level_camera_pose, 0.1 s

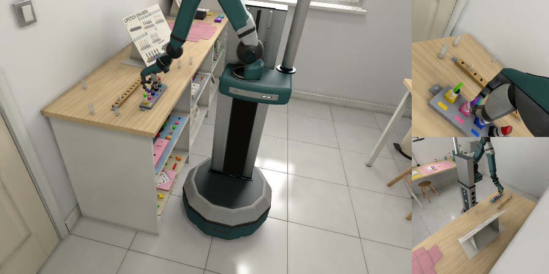R -230 660 1190, -4 100 -3, -98 -3 20, 2, tips 15 35 124, 16 60 125, 7 44 69. Base. Camera 1526, 4 62 79, 100 -6 0
R443665547496600497402497520002t500500500i500500500m500500500 B500500500

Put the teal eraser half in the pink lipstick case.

R443665547496600497402497520000t500501500i500499500m500500501
